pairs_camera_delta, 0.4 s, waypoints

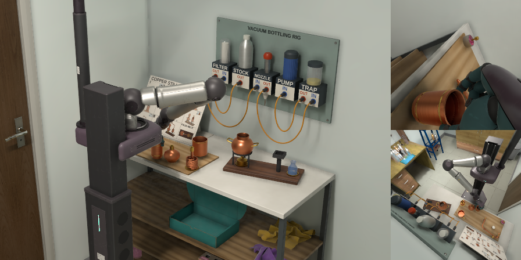R -192 62 3004, 19 71 68, -86 -21 46, 33, tips 15 13 125, 13 78 125, 7 44 69, -10 40 61, -21 40 55. Base. Camera 1354, 1 -92 -40

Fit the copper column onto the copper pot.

position x=+18 y=-69 z=-33 rotation rx=+0.3 ry=+4.1 rz=+1.8 grip=-15 thumb thumb_x=+2 thumb_y=+33 thumb_z=-8 index index_x=+5 index_y=-31 index_z=-9 middle middle_x=+0 middle_y=+0 middle_z=-5 ring ring_x=+0 ring_y=+1 ring_z=-5 little little_x=+0 little_y=+1 little_z=-3 | base forward=+0 left=+0 turn_left=+0.0
